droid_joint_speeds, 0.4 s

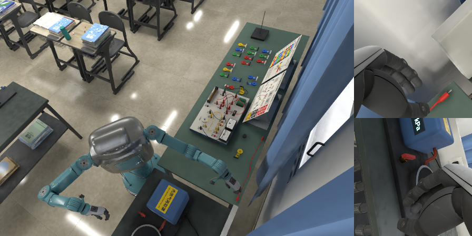R joints 72 75 -38 131 91 -69 -23, 467 -253 143, 32 -12 -94, 34 94 0, 18, tips 15 30 124, 24 63 126, 6 63 126. L joints 83 40 -8 61 18 -94 13, 656 552 165, 0 -1 -100, -84 -54 0, 26, tips 15 -27 124, 24 -67 125, 6 -67 125. Torso joints 169. Base. Camera 929 247 1607, -53 12 -84, 40 91 -12

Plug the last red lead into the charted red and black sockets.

[0.00, 0.00, 0.00, 0.00, 0.00, 0.00, 0.00, 0.81, 0.000, 0.000, 0.000, 0.000, 0.000, 0.000, 0.000, 0.000, 0.000, 0.18, 0.00, -0.06, -0.41, -0.10, 0.19, -0.03, 0.73, 0.000, 0.000, 0.000, 0.000, 0.000, 0.000, 0.000, 0.000, 0.000, 0.000, 0.000, 0.000, 0.000]
